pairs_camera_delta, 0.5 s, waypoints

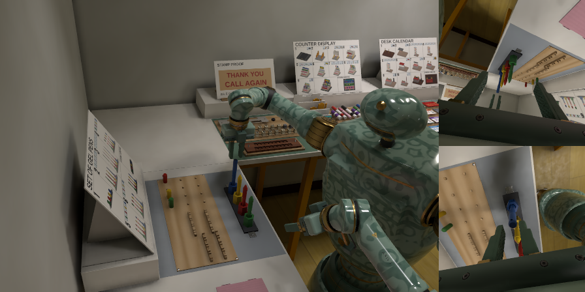R 59 31 1327, -6 85 52, 96 -10 27, 25. L 229 214 1015, -37 26 89, -88 22 -43, 80. Base. Camera 901, 5 -85 -53

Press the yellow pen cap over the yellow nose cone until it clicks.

R: position x=-53 y=-4 z=-16 rotation rx=+1.4 ry=-16.9 rz=-10.5 | L: position x=+0 y=+0 z=+0 | base forward=+0 left=+0 turn_left=+0.0
